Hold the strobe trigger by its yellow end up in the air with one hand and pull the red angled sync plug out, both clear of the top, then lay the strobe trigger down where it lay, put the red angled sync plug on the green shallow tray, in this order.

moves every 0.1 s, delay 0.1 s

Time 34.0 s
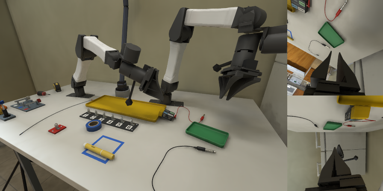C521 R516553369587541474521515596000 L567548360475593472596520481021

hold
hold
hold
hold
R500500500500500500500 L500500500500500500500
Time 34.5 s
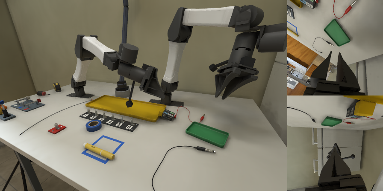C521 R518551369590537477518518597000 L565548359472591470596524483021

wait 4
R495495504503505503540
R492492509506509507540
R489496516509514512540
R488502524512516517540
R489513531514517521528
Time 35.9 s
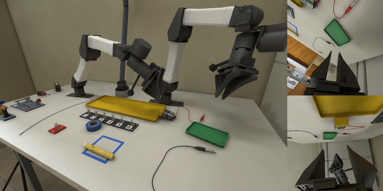C521 R516558382569566470536506593068 L565548359472591470596524483021

R489535525512514521500
R493525519
R493518513506508511500
hold
hold
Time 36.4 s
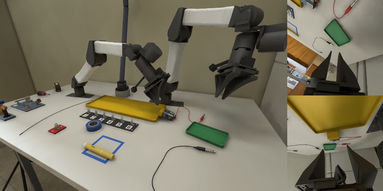C521 R516563388556578471544502590068 L565548359472591470596524483021

hold
R503516498500502502500
R510521494499502500500
R513536489500502500500
R515551485500503502500
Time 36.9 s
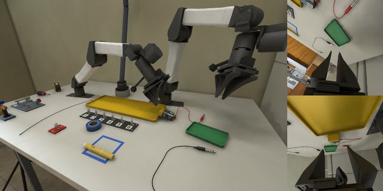C521 R515566388554579471545502589068 L565548359472591470596524483021

R512561486502503504500
R507562490503503506500
R504551493
R502537495
R501522496500503502500
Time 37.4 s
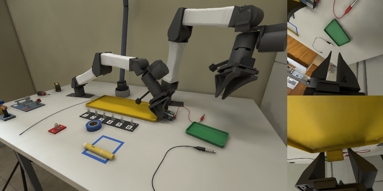C521 R520580384553580471545502589068 L565548359472591470596524483021

R495527499
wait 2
R499499495498501500500
R501475491494500496500
R500467492493500495500
R498464495
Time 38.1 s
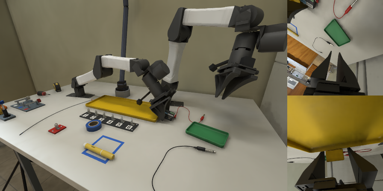C521 R521580384554579471545502589068 L565548359472591470596524483021

R495467497494500497500
R498469496
R501469494
hold
hold
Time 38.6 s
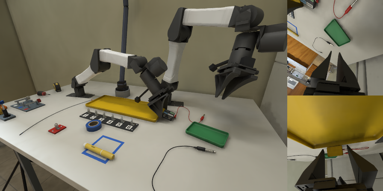C521 R519576385554579470545503589068 L565548359472591470596524483021

R501479494495500497500
hold
R501480494495500498460
R501479494495500497460
R501479494495500497460
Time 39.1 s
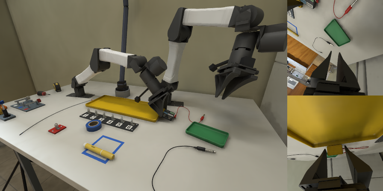C521 R519576385554578470545503589040 L565548359472591470596524483021

R501479494495500497490
R501479494495500497490
R501479494495500497490
hold
R501479495
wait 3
R500468496495499496500
R500455496493497494500
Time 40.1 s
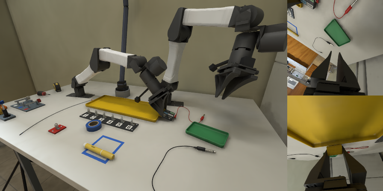C521 R519576385555578470545503589040 L565548359472591470596524483021

R500432492489492487500
R501411487485487479500
R502405480480483473500
R503409471477481469500 L498499500
R501423466475480468500 L488496503499500504500
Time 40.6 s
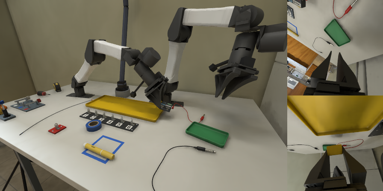C521 R516563384563571470537506593040 L565548359472591470596524483021

R500440466475479470500 L476491505499500509500
R499453470475477471500 L464486506497500513500
R500459472475476472500 L453481506495501516500
R501466474476476473500 L444475507494501517500
R501470474477476473500 L439471507493502519500
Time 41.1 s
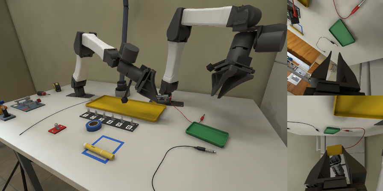C521 R510556372585545473520518596040 L557545359464587467593531481021

R501465475476476472500 L438470507492502520500
R500460476475476471500 L438471507492502520500
R499455475475476471500 L439472504491502520500
R497456474476477471500 L440471500489502519500
R494466475478477473500 L441470499489502519500
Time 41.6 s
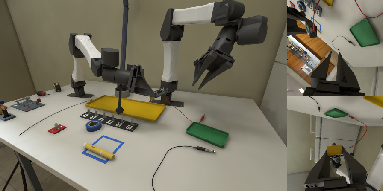C521 R508544361598513486509536593040 L539537360448576461585545473021

R492474476479477476500 L443470499489502518500
R491477476480479478500 L448472499490502517500
R490479477480481479500 L453475500491503515500
R490483481482484483500 L462480501493503512500
R491488486485487487500 L471486501494502509500
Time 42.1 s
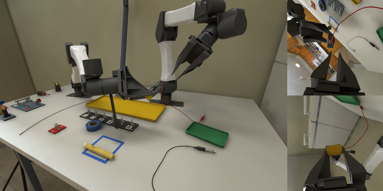C521 R504540349599489504503552585040 L522528362435562457576555465021

R493493494489490491500 L481490500
L488494500
hold
L494497499
hold
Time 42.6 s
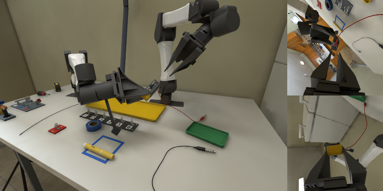C521 R503539347598483511500557582040 L518527362432559456573557464021

L495497500498501502500
hold
L495497500
L495500498498501500500
L495505494497500494500
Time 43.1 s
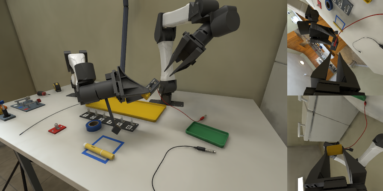C521 R503538348598483512500558581040 L518527362432559456573558464021

L491511491497501491500
L484517491497503489500
L481518491497504490500
L483517490
L488514490498500494500
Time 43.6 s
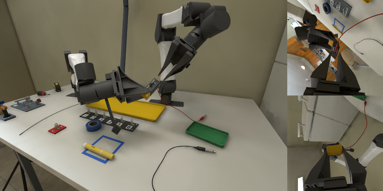C521 R503538348598483512500558581040 L511531361433563461574552458021

L493512491498499496500
L496508493
L498506495
L499504497
hold
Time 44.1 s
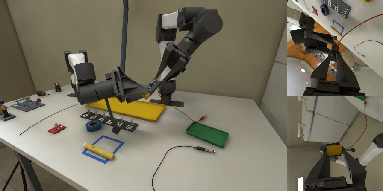C521 R503538348598483512500558581040 L509534359434564461575551457021

hold
L500502499498499498479
hold
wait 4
L502495502497499497500
L505490506497499496500
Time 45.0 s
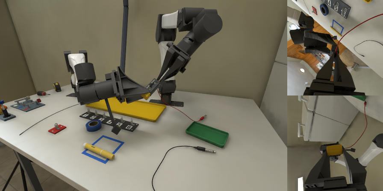C521 R503538348598483512500558581040 L509534359435565460575550458007

L508490514
L512493521499498495500
L514493526499497495500
L516492529499495495500
L516492528499494495500
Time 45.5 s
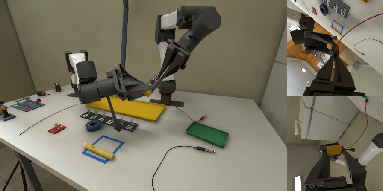C521 R505535350597481515499561579040 L512531362437564457577547457007

L515493526498494495500
L510497522
hold
hold
hold
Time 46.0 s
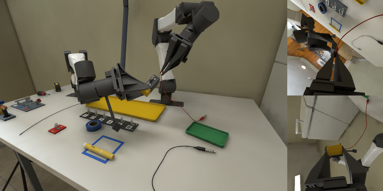C521 R503535349597481514501562579040 L515528367441564451581543459007

hold
hold
L512508504505499494500
R500511497503501502500 L520509501506499489500
R502509497505506504500 L531511496509498484500
R505508499508511508500 L540511489510498479500
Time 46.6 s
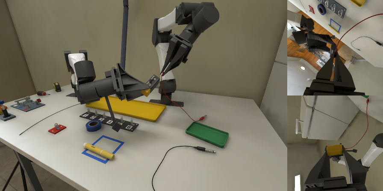C521 R503535349597482514500562579040 L516529367443567453582541460007

R509512505512516513500 L546511485511498476500
R511509513515519517500 L549512486512498474500
R517500523514520518500 L550513488513498474500
R519498529514521520500 L550513489514498473500
R516506530517522521500 L550513490514499473500
